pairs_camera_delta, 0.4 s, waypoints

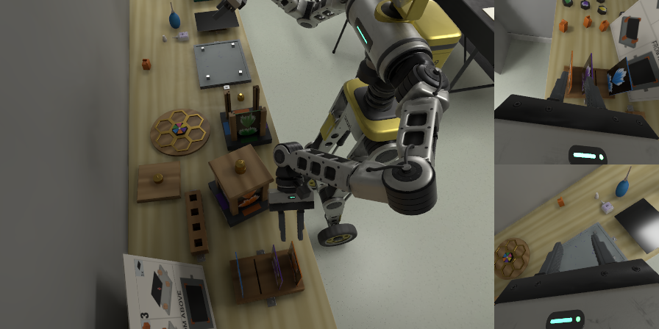R -110 -585 1226, -69 28 67, 18 -83 53, 54. L 114 182 823, 6 99 15, -100 6 -1, 32. Base. Camera 972, -1 -54 -84

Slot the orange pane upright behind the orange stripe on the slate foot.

R: position x=+0 y=+0 z=+0 | L: position x=+17 y=+70 z=+9 rotation rx=-1.4 ry=-4.9 rz=-6.2 | base forward=+0 left=+0 turn_left=+0.0
